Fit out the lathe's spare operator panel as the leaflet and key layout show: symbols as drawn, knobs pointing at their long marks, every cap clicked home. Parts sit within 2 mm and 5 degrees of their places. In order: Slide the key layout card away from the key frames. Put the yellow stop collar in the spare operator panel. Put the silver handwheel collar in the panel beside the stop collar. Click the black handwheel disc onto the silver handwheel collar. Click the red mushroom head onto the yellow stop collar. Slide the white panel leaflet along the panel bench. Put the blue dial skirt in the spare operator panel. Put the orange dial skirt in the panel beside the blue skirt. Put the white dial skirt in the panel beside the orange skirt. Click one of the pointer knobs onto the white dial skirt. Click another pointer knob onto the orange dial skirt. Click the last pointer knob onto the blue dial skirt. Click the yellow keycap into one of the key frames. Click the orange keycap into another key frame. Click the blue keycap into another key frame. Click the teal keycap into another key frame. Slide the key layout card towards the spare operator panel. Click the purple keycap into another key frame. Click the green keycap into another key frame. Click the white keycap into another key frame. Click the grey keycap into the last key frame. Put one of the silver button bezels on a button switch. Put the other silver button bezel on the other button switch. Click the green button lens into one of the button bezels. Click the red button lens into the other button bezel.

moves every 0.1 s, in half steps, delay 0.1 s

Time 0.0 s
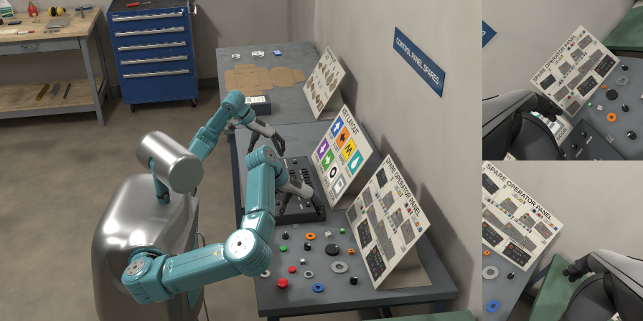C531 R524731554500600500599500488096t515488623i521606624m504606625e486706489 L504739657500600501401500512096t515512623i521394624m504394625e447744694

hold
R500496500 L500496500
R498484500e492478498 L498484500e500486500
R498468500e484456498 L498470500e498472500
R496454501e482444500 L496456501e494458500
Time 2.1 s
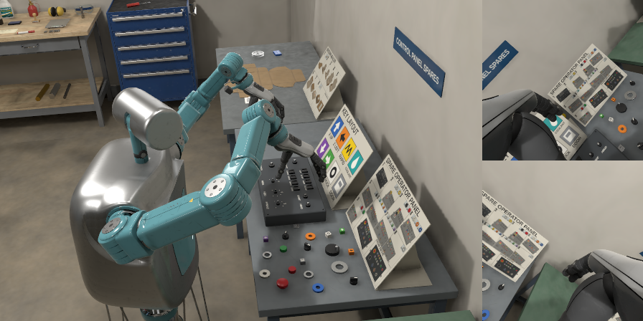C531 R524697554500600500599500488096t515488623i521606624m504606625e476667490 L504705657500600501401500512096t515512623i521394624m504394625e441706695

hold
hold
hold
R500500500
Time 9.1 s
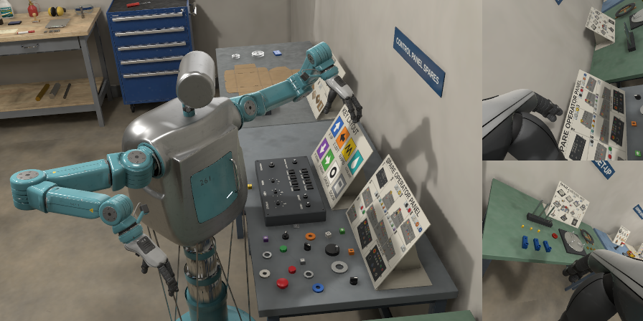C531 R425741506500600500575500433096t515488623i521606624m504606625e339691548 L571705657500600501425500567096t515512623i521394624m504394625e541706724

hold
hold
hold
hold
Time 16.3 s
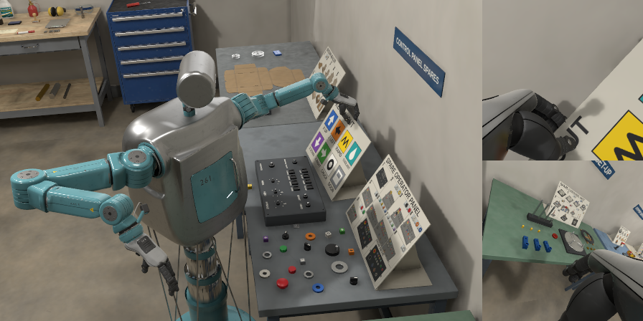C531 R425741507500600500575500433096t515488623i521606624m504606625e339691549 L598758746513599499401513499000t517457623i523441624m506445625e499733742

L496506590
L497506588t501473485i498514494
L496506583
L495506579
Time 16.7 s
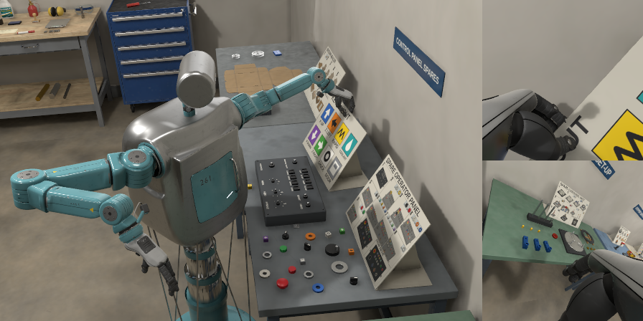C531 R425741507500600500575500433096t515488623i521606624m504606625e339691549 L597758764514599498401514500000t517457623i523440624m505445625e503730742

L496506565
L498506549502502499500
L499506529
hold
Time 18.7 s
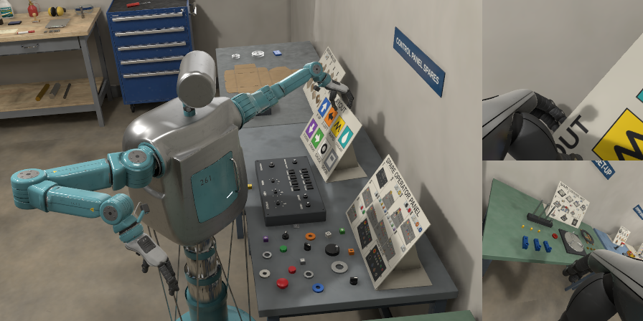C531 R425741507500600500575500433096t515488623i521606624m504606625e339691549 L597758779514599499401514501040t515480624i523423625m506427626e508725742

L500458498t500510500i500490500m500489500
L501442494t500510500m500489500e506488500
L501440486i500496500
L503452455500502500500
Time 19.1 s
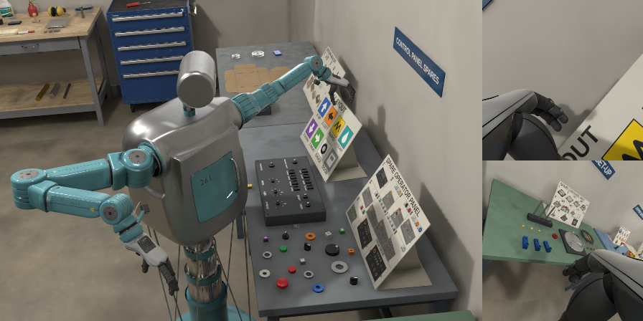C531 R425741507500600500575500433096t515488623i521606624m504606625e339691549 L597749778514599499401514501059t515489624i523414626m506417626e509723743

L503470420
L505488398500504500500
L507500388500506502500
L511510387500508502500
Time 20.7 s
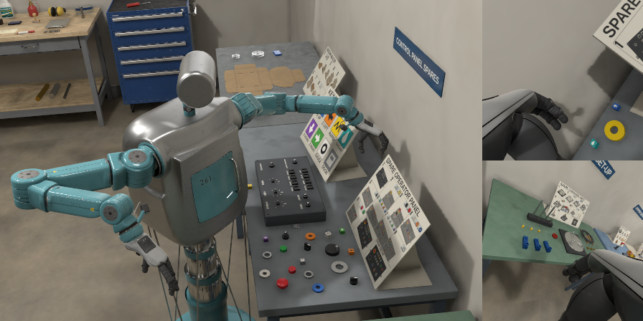C531 R425741507500600500575500433096t515488623i521606624m504606625e339691548 L615773701508600499403508522061t515491624i523415626m506415626e519728736

L537574451499512504500
L531564465501510502500e553476468
L526550478502508500500e538492470
L523546483500506500500
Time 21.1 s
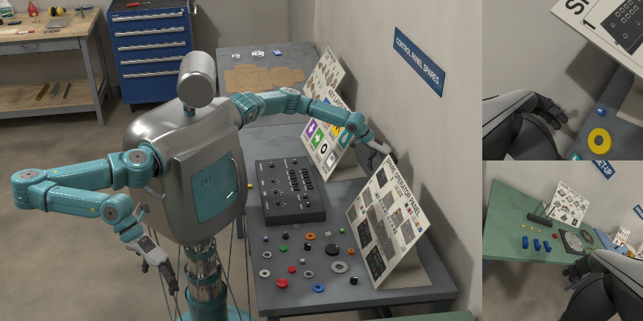C531 R425741507500600500575500433096t515488623i521606624m504606625e339691548 L622787692505600499405505530061t515491624i523415626m506415626e532723730

L525552482500508502500
L526564480501512504500
L528572478501514504500
L524568479501516502500
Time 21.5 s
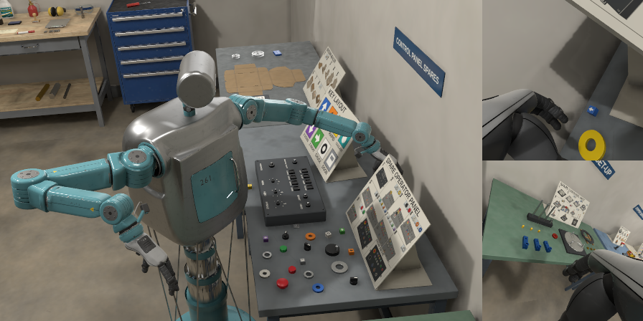C531 R425741507500600500575500433096t515488623i521606624m504606625e339691548 L627799688502600499407502537061t515491624i523415626m506415626e537731721

L516558485503516503500
L508538494503510503500
L502516499502504500500
hold
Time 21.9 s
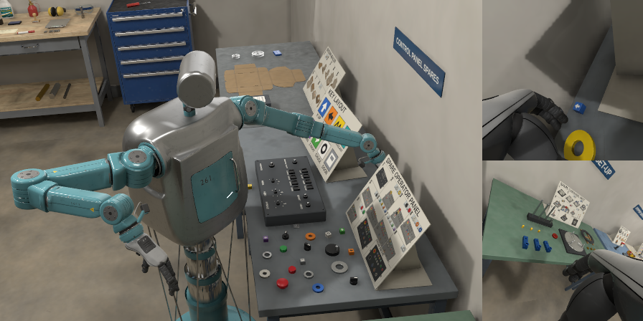C531 R425741507500600500575500433096t515488623i521606624m504606625e339691548 L630809685500600500411500545061t515491624i523415626m506415626e541740707

hold
hold
L508512502
L512524501
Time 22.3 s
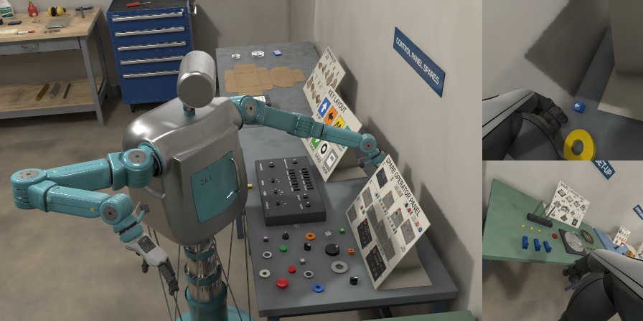C531 R425741507500600500575500433096t515488623i521606624m504606625e339691549 L630809686500600500411500545061t515491624i523415626m506415626e541740707

L509530498
L504530499
L500528500500500500500
L500524500
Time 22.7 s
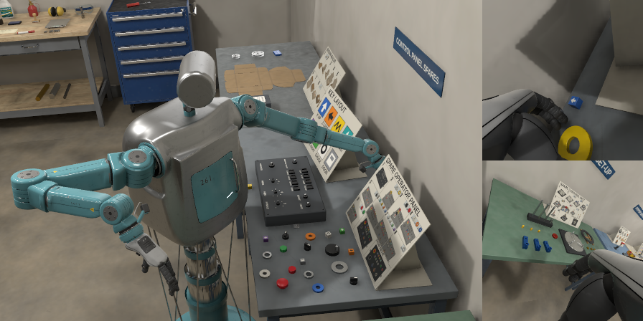C531 R425741507500600500575500433096t515488623i521606624m504606625e339691548 L631816686500600500411500545061t515491624i523415626m506415626e544741699

L500514500
hold
hold
L498506501t500496500i500502500m500502500
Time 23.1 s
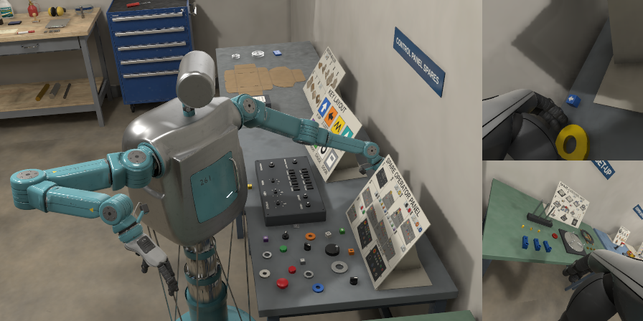C531 R425741507500600500575500433096t515488623i521606624m504606625e339691548 L632817686501600500411501545061t515492624i523415626m506416625e546741695

L498504501t500494500i500504500m500505500
Lt500494500
Lt500495500i500504500m500505500
Lt500495500i500505500m500505500
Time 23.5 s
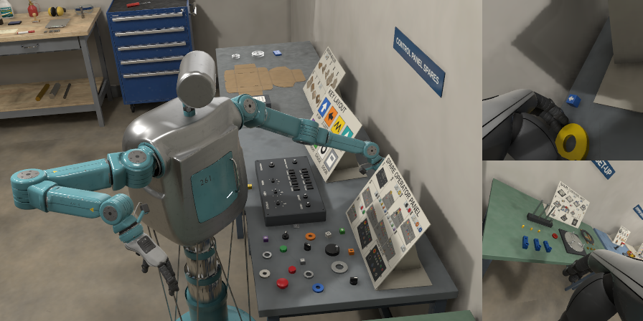C531 R425741507500600500575500433096t515488623i521606624m504606625e339691548 L632817686500600500411500545054t515488624i523417626m506420625e545741696

Lm500501500
Lt500501500i500505500m500499500
Li500505500
Li500505500
Lt500497500i500501500m500501500
Lt500493500i500502500m500503500
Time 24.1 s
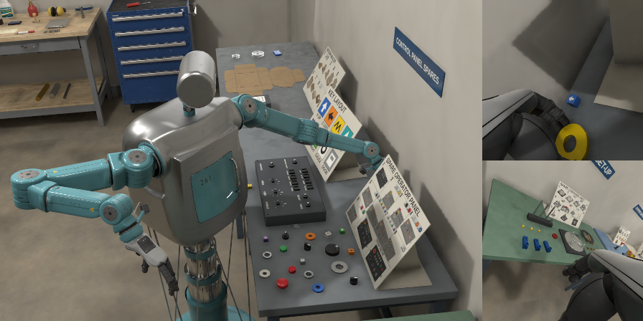C531 R425741507500600500575500433096t515488623i521606624m504606625e339691549 L632817686501600500411501545052t515489624i524422626m506421625e545741696

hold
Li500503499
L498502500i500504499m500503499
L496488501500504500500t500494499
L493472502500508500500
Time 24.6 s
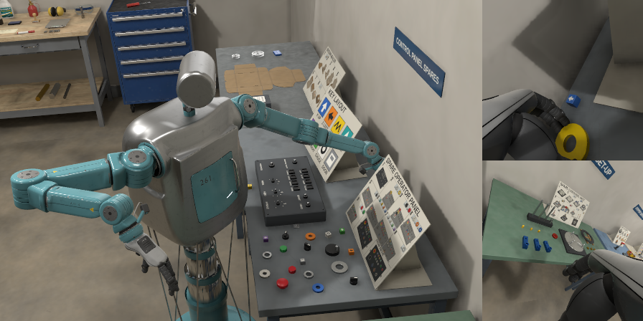C531 R425741507500600500575500433096t515488623i521606624m504606625e339691549 L631817686500600500411500545050t515487625i524422625m506422625e545741696

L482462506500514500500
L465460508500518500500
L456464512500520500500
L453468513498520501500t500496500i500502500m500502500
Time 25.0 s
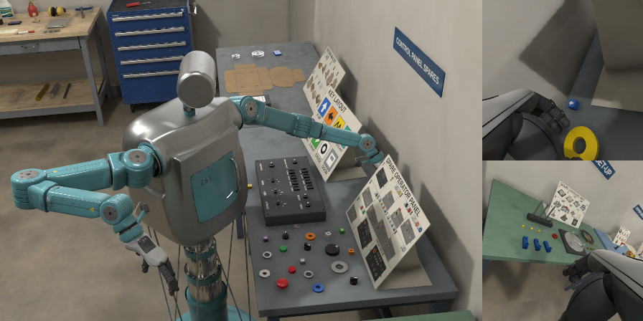C531 R425741507500600500575500433096t515488623i521606624m504606625e339691549 L626809687501600501416500554043t515483624i524425625m506424624e541740708

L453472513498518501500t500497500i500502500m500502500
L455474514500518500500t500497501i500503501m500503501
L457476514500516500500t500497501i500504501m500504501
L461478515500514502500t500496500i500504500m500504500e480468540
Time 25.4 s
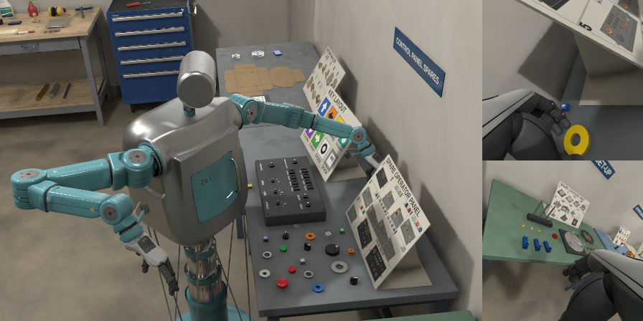C531 R425741507500600500575500433096t515488623i521606624m504606625e339691549 L617803690501600500424500565037t515479624i524427626m506427625e534736721

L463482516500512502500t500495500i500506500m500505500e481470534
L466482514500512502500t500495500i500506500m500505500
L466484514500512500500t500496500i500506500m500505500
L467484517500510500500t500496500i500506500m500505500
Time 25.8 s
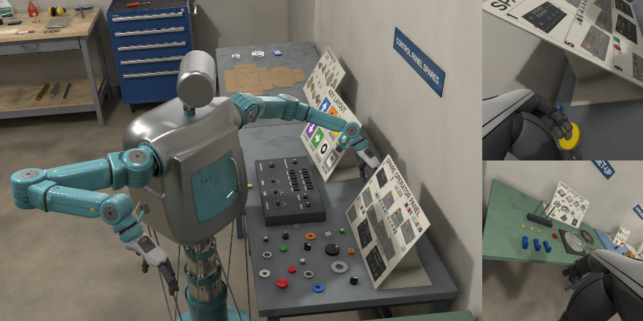C531 R425741507500600500575500433096t515488623i521606624m504606625e339691549 L609799693500600500430500572025t516474625i524434626m506433625e529730729

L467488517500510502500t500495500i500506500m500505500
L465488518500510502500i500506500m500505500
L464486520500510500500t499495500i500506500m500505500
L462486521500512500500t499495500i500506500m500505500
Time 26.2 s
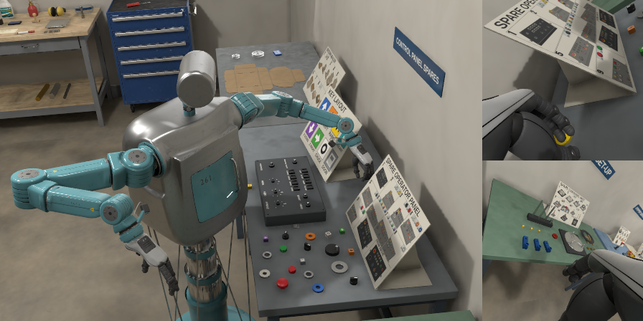C531 R425741507500600500575500433096t515488623i521606624m504606625e339691548 L602797696500600500436500576014t516469625i524442626m506439625e524728734

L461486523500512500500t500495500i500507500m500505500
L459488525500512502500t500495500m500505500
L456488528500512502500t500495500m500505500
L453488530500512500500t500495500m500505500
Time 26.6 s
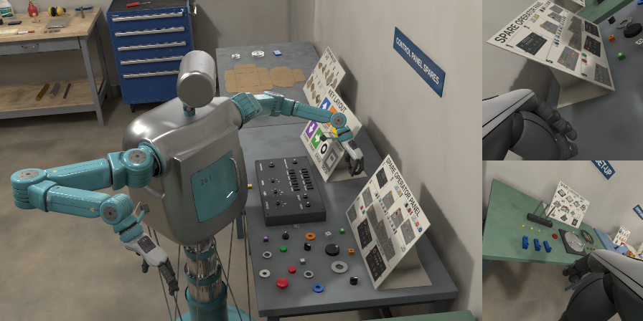C531 R425741507500600500575500433096t515488623i521606624m504606625e339691548 L593794701500600500442500582001t515463625i524448626m506445625e516729738

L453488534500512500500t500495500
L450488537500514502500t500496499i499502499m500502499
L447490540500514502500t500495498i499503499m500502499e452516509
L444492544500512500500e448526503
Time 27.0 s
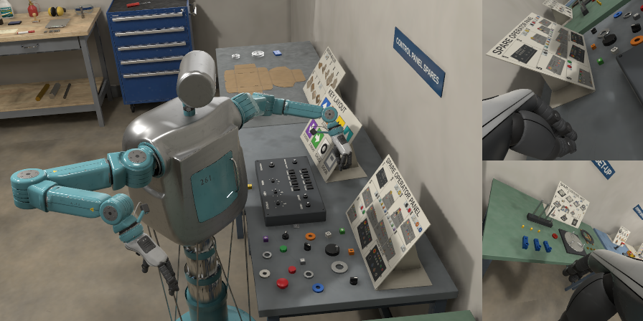C531 R425741507500600500575500433096t515488623i521606624m504606625e339691549 L583791708500600500451501587000t515459625i524450626m506449625e506730741

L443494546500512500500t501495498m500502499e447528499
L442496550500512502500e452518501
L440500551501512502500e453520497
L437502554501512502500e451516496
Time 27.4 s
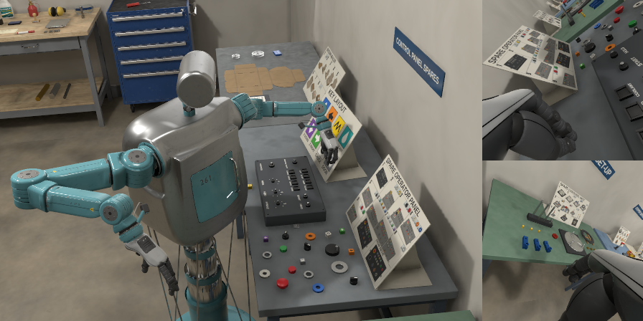C531 R425741507500600500575500433096t515488623i521606624m504606625e339691549 L571790718500600499458501591000t515458624i524450626m507449625e495735741

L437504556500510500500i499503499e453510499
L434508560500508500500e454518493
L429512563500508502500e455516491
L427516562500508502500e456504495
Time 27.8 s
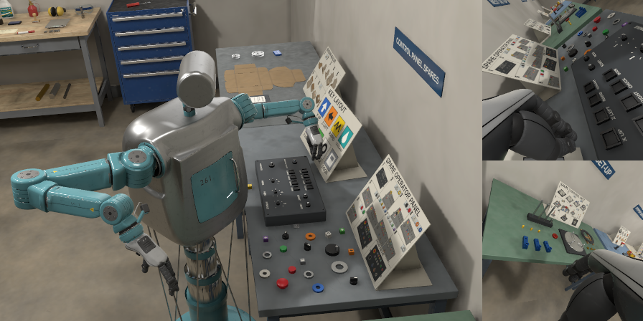C531 R425741507500600500575500433096t515488623i521606624m504606625e339691549 L557791730501600499465501594000t515458624i523450626m507449625e485739740

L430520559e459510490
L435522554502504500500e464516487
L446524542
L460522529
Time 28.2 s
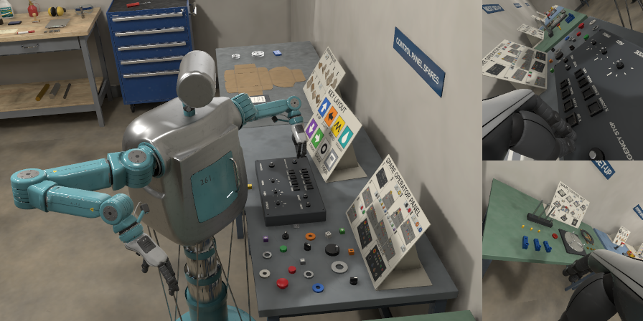C531 R425741507500600500575500433096t515488623i521606624m504606625e339691549 L543795742501600500468501595000t515458624i523450626m507449625e476742738

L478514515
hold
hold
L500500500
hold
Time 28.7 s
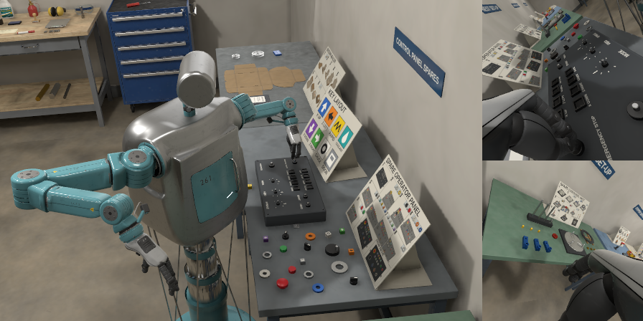C531 R425741507500600500575500433096t515488623i521606624m504606625e339691549 L539797745500600500469500595000t515458624i523450626m507449625e473742737

L500488500t500499500i500499500m500499500
L502468499t500512501i503484502m500486501
L512448493500502502500t500525501i503472501m500471502
L531438483500506502500t500531500i500473500m500470500
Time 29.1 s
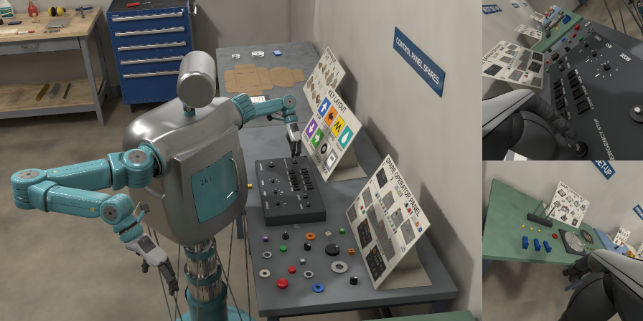C531 R425741507500600500575500433096t515488623i521606624m504606625e339691549 L539793745500600500469500595008t515464625i525442627m507441626e473741738

L553434470500508500500i498485498
L572434460498508500500i498489498
L584440451498506500500
L589446448500504500500m500499500
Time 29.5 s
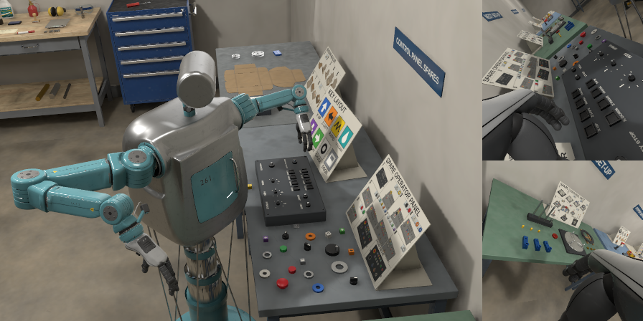C531 R425741507500600500575500433096t515488623i521606624m504606625e339691549 L551779738500600500474500596058t515491624i524418625m507416625e480737741

L592454446
L594462443
L597472442498494500500e582478494
L597480440500490498500e579478489
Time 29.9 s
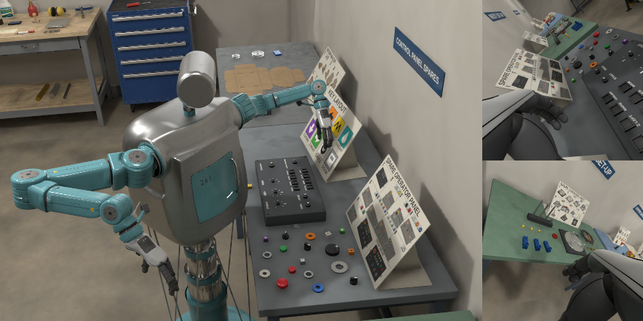C531 R425741507500600500575500433096t515488623i521606624m504606625e339691548 L571770727499600500475500597061t515492624i524415625m507416625e497733742

L598492438500486498500e576478484
L596502435500482498500e573480479
L594516437500478498500e567480478
L592528436499474498500
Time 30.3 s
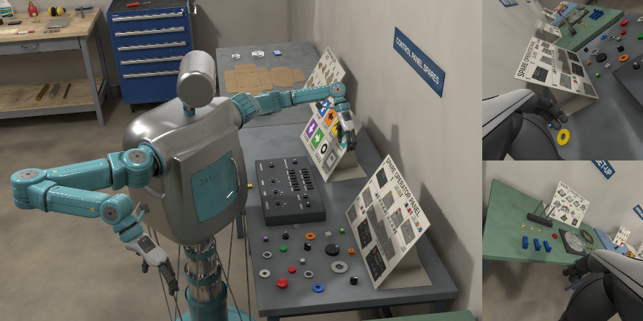C531 R425741507500600500575500433096t515488623i521606624m504606625e339691548 L591769713499600500464499593061t515492624i524415625m507416625e514728739

L588540435499470498500
L582552434500466498500
L575562438500462498500
L565568444499462498500
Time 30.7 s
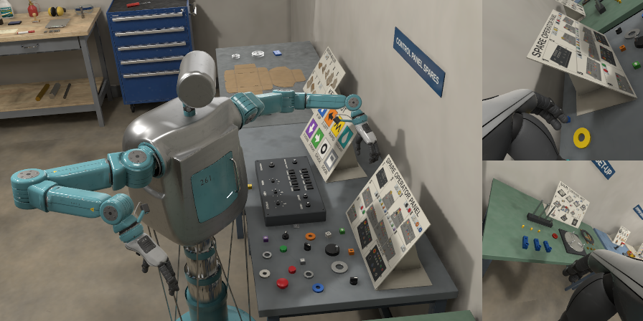C531 R425741507500600500575500433096t515488623i521606624m504606625e339691548 L609778700499600500444499583061t515492624i524415625m507416625e527724733

L556574450499462498500
L550582455500460498500
L544586457500460498500
L532586461499464498500
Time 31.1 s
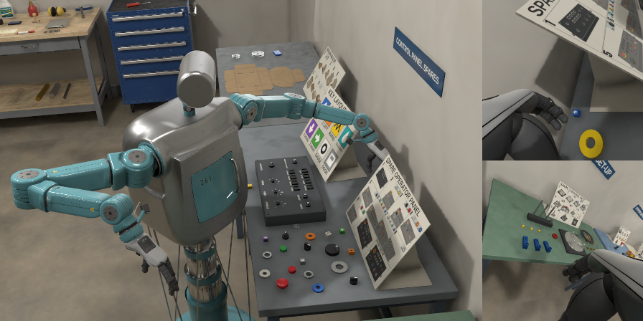C531 R425741507500600500575500433096t515488623i521606624m504606625e339691548 L620793691499600500423499564061t515492624i524415625m507416625e536726724

L520578468499470498500
L512566478500478498500
L505548487500486498500
L501526494
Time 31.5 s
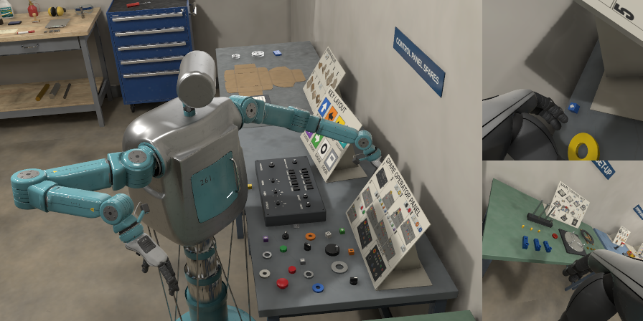C531 R425741507500600500575500433096t515488623i521606624m504606625e339691548 L625808685499600500412500548061t515492624i524415625m507416625e538737715

L499510498
hold
hold
L503512505500498500500
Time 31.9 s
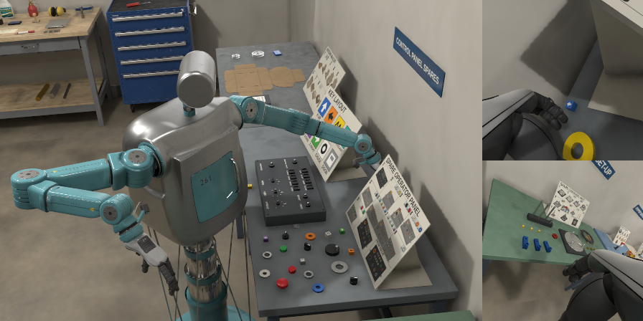C531 R425741507500600500575500433096t515488623i521606624m504606625e339691549 L625810685500600500411500547061t515492624i524415625m507416625e538738713

L504524507
L503528505
L501528502
L500526502502500500500
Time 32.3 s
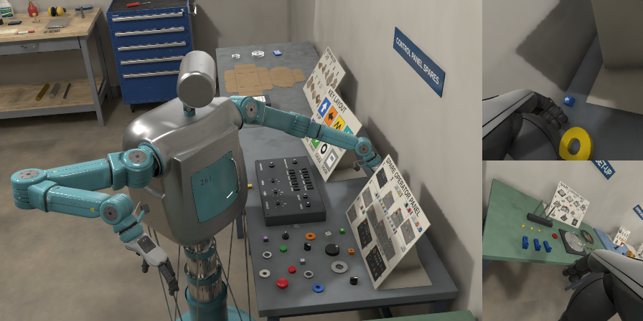C531 R425741507500600500575500433096t515488623i521606624m504606625e339691549 L625814686500600500411500546061t515492624i524415625m507416625e539741710

L500522500
L500512500
L498508500
hold
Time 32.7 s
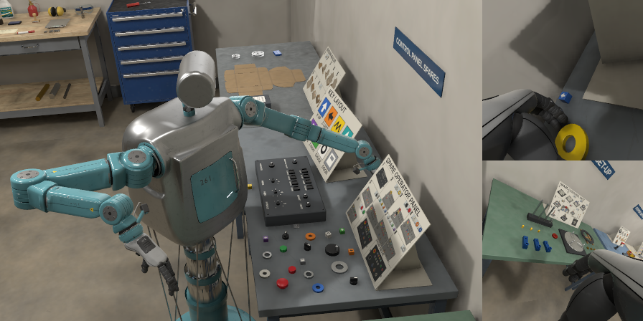C531 R425741507500600500575500433096t515488623i521606624m504606625e339691549 L626817686500600500411500546061t515492624i524415625m507416625e539743707

Lm500498500
Lt500499500m500498501
Lt500494500i500506500m500504500
L500504502
hold
Lt500495500i500505500m500504500
L498504500t500495500i500505500m500504500
